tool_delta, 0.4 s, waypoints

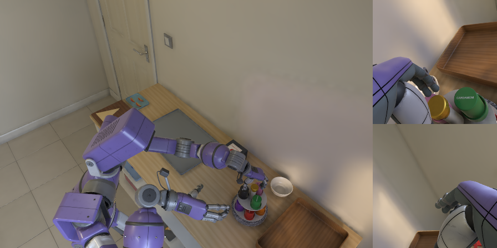R 71 808 488, 66 49 57, 67 -4 -74, 96, tips 15 -12 123, 21 106 124, 4 106 125, -13 107 122. L 292 1113 727, 0 100 0, -99 0 -12, 63, tips 15 -7 125, 24 -85 125, 7 -86 125, -10 -41 66. Base. Camera 1324, -1 69 72, 100 2 0

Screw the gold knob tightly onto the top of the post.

R500500500 L500495503500500466486t500493500i500509500m500508500r500500500
